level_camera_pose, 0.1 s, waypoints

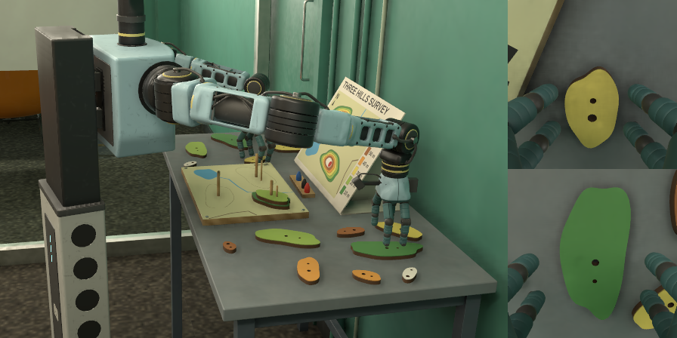R 320 643 1409, 0 100 0, -9 0 100, 87, tips 19 -52 131, 19 51 131, -19 52 131, -19 -52 131. L 22 681 2013, 0 100 0, -68 0 73, 57, tips 19 37 131, 19 -36 131, -19 -37 131, -19 36 131. Base. Camera 1521, 1 34 94, 100 -3 0
R580661602500600500491500600087t500500500i500500500m500500500r500500500 L506670753500600500432500573057t500500500i500500500m500500500r500500500 B500500500

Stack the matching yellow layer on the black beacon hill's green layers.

R580661602500600500490500600087i500501500m500501500 L506672753501600500432500574056
